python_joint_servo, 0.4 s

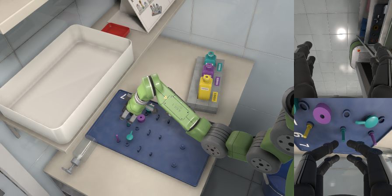R joints 4 13 41 69 152 114 36, 674 -202 925, 48 13 -87, -26 97 0, 16, tips 18 -16 146, 18 16 147, -18 16 146, -18 -16 146. L joints 23 -17 87 41 56 -143 124, 468 360 883, 0 0 -100, 0 -100 0, 126, tips 18 74 147, 18 -74 147, -18 -74 147, -18 74 147. Torso joints 661. Base. Camera 189 321 1873, 37 -52 -77, -86 -51 -7
right.servo_j([0.078, 0.222, 0.709, 1.199, 2.652, 1.992, 0.629])
right.gripper.move(0.016)
right.move_thumb(0.018, -0.016, 0.146)
right.move_index(0.018, 0.016, 0.147)
right.move_middle(-0.018, 0.016, 0.146)
right.move_ring(-0.018, -0.016, 0.146)
left.servo_j([0.398, -0.303, 1.515, 0.719, 0.985, -2.501, 2.157])
left.gripper.move(0.126)
left.move_thumb(0.018, 0.074, 0.147)
left.move_index(0.018, -0.074, 0.147)
left.move_middle(-0.018, -0.074, 0.147)
left.move_ring(-0.018, 0.074, 0.147)
torso.move(0.661)
base.move(0.000, 0.000, 0.000)

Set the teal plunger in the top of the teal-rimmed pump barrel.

right.servo_j([0.072, 0.237, 0.681, 1.184, 2.670, 1.951, 0.651])
right.move_index(0.018, 0.016, 0.146)
